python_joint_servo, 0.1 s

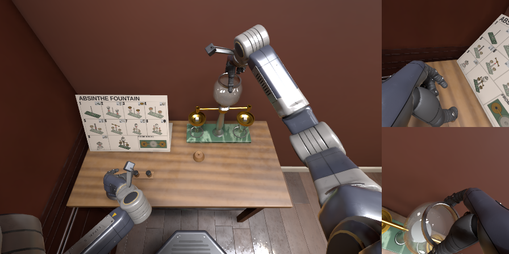R joints 18 63 -47 70 25 -84 33, 660 -149 385, 0 -1 -100, 100 -9 0, 96, tips 14 -10 124, 24 102 126, 6 104 126, -9 40 63, -21 38 56. L joints -56 -29 17 107 -48 -80 156, 372 263 175, 71 -1 -71, 0 -100 0, 26, tips 15 -18 124, 15 -75 126, 6 -44 74, -10 -40 66, -22 -39 60. Torso joints 803. Base. Head 0 54. Camera 106 0 834, 59 0 -81, 0 -100 0
right.servo_j([0.316, 1.105, -0.829, 1.228, 0.438, -1.472, 0.577])
right.gripper.move(0.096)
right.move_thumb(0.014, -0.010, 0.124)
right.move_index(0.024, 0.102, 0.126)
right.move_middle(0.006, 0.104, 0.126)
right.move_ring(-0.009, 0.040, 0.063)
right.move_little(-0.021, 0.038, 0.056)
left.servo_j([-0.975, -0.507, 0.298, 1.866, -0.838, -1.403, 2.721])
left.gripper.move(0.026)
left.move_thumb(0.015, -0.018, 0.124)
left.move_index(0.015, -0.075, 0.126)
left.move_middle(0.006, -0.044, 0.074)
left.move_ring(-0.010, -0.040, 0.066)
left.move_little(-0.022, -0.039, 0.060)
torso.move(0.803)
base.move(0.000, 0.000, 0.000)
head.move(0.002, 0.941)

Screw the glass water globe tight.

right.servo_j([0.394, 1.118, -0.798, 1.170, 0.756, -1.347, 0.042])
right.move_thumb(0.015, -0.010, 0.124)
right.move_index(0.024, 0.103, 0.125)
right.move_ring(-0.010, 0.040, 0.064)
right.move_little(-0.021, 0.038, 0.058)
left.servo_j([-0.975, -0.506, 0.299, 1.865, -0.838, -1.403, 2.720])
left.move_middle(0.007, -0.044, 0.074)
left.move_little(-0.021, -0.039, 0.060)
head.move(0.005, 0.941)
